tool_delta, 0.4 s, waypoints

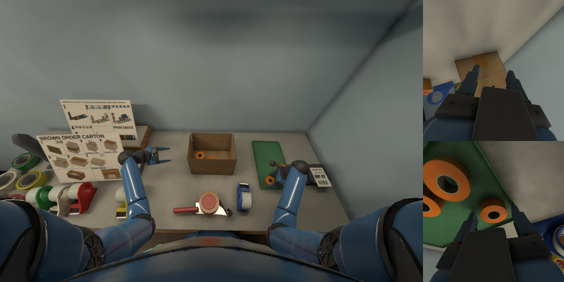R 357 811 332, -25 96 12, -43 0 -90, 76. L -264 719 455, 61 62 48, -14 -51 85, 60. Base. Head 0 52. Camera 844, 0 79 61, 100 0 0

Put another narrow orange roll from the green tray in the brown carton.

R500500500500500500472 L500500500 B500500500
